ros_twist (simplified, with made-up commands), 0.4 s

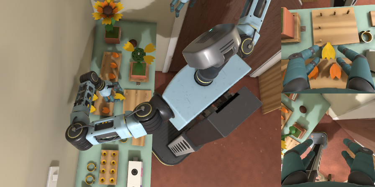R 397 -245 353, 1 0 -100, -1 -100 0, 74, tips 19 -45 131, 19 45 131, -19 45 131, -19 -45 131. L 333 230 66, -38 -34 -86, -68 73 1, 45, tips 19 31 131, 19 -31 131, -19 -30 131, -19 31 131. Base. Camera -39 364 1284, 23 -19 -95, -63 -78 0

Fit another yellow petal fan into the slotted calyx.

right_twist: {linear: {x: 0.000, y: 0.000, z: 0.000}, angular: {x: 0.00, y: 0.00, z: 0.00}}
right_gripper: {position: 0.075}
right_thumb: {thumb_x: 0.000, thumb_y: 0.000, thumb_z: 0.000}
right_index: {index_x: 0.000, index_y: 0.000, index_z: 0.000}
right_middle: {middle_x: 0.000, middle_y: 0.000, middle_z: 0.000}
right_ring: {ring_x: 0.000, ring_y: 0.000, ring_z: 0.000}
left_twist: {linear: {x: -0.026, y: -0.023, z: -0.056}, angular: {x: 0.02, y: -0.01, z: 0.00}}
left_gripper: {position: 0.045}
left_thumb: {thumb_x: 0.000, thumb_y: 0.000, thumb_z: 0.000}
left_index: {index_x: 0.000, index_y: 0.000, index_z: 0.000}
left_middle: {middle_x: 0.000, middle_y: 0.000, middle_z: 0.000}
left_ring: {ring_x: 0.000, ring_y: 0.000, ring_z: 0.000}
cmd_vel: {linear: {x: 0.000, y: 0.000}, angular: {z: 0.000}}
